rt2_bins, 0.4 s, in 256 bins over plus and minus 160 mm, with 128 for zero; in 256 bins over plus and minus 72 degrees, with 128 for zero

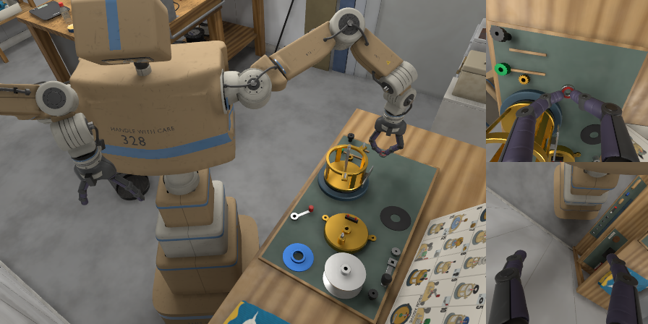R 265 -101 286, 0 0 -100, 0 100 0, 126, tips 0 -74 146, 0 74 147. L -8 704 97, 0 1 -100, 41 91 1, 9, tips 0 13 144, 0 -13 144. Base. Camera 824 284 999, -68 -5 -74, 2 100 -8

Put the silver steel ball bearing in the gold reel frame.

0 128 128 128 128 128 128 0 128 128 128 128 128 128 143 91 194 128 128 128 255 128 128 128 128 128 128 128 128 128
